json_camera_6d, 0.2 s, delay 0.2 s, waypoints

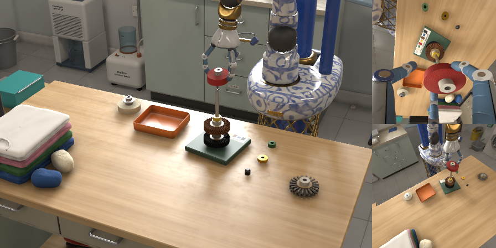R 120 -171 1863, -8 90 43, -60 30 -74, 78, tips 0 -47 147, 41 24 146, -40 23 146. Base. Camera 1105, -2 -86 -52
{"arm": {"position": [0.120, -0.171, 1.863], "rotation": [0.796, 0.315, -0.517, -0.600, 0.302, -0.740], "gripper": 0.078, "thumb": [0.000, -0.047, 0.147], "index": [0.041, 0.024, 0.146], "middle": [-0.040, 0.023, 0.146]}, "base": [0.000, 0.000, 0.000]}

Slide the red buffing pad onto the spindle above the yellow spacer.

{"arm": {"position": [0.120, -0.170, 1.860], "rotation": [0.796, 0.315, -0.517, -0.600, 0.305, -0.739], "gripper": 0.063, "thumb": [0.000, -0.048, 0.147], "index": [0.025, 0.020, 0.144], "middle": [-0.027, 0.023, 0.144]}, "base": [0.000, 0.000, 0.000]}
